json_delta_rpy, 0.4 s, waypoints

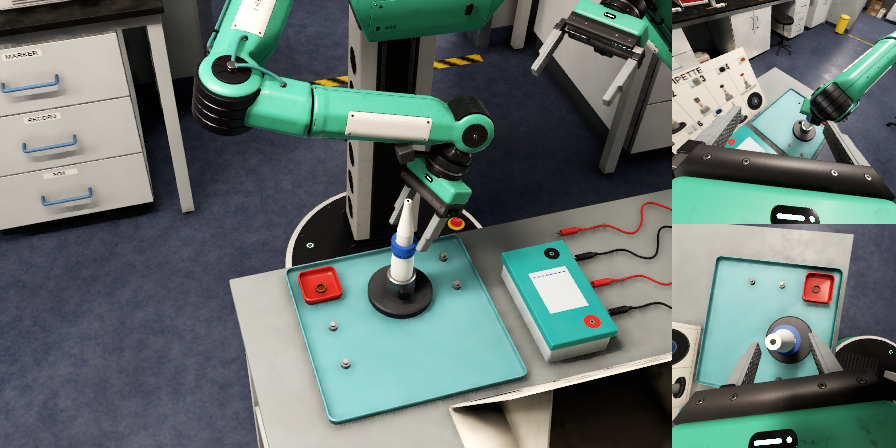R 534 -134 166, 18 -43 -89, -93 -38 0, 64. L 513 107 422, 54 -68 -49, -79 -61 -3, 110. Camera 1448 -444 1191, -67 14 -73, 20 98 0

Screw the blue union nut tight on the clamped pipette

{"right": {"position": {"x": -19.6, "y": 3.9, "z": 60.0}, "rotation": {"roll": 0.8, "pitch": 0.5, "yaw": 26.9}, "grip": 0.67}, "left": {"position": {"x": -0.4, "y": -0.5, "z": 0.2}, "rotation": {"roll": 0.0, "pitch": -0.1, "yaw": 0.0}}}
